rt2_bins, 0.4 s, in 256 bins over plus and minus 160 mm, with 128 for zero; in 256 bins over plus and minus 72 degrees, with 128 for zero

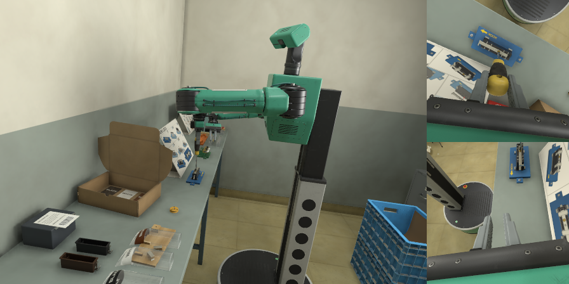R 443 -407 162, -15 73 -67, 98 20 -1, 19. L 490 -82 229, -1 -3 -100, -30 95 -2, 31. Base. Camera 243 1293 623, 11 -96 -27, -99 -14 9

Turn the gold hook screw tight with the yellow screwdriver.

0 128 128 128 128 128 128 211 128 125 129 128 127 38 205 128 128 128
